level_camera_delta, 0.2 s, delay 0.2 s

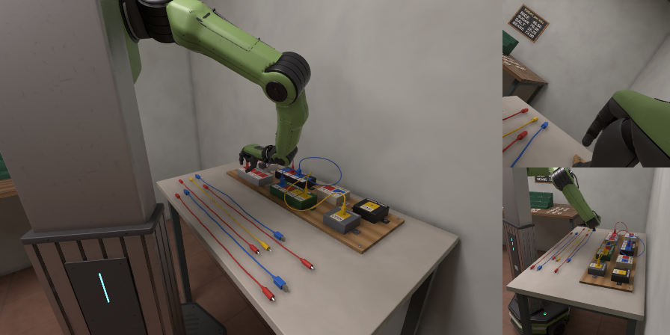R -35 329 883, -37 81 46, -54 -59 60, 13, tips 15 27 125, 15 66 125, 6 44 74, -10 40 66. Base. Camera 1258, -1 36 93, 100 2 0

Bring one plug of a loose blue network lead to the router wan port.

R413485564474541529500t500500500i500500500m500499500r500500500 B500500500
